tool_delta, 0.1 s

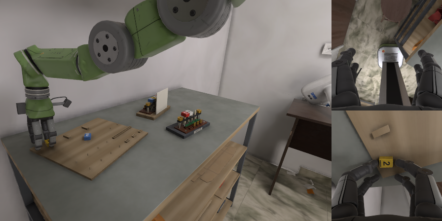R -385 329 496, -7 100 -7, 71 0 -70, 35, tips 18 -25 147, 18 26 146, -18 25 146, -18 -25 146. L -255 166 65, 0 100 0, 16 0 99, 126, tips 18 74 147, 18 -74 147, -18 -74 147, -18 74 147. Base. Camera 357, 2 37 93, 100 -6 0

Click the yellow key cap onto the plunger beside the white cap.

R500500500500500500494t500506500i500495500m500495500r500505500 L500500500500500500500 B500500500
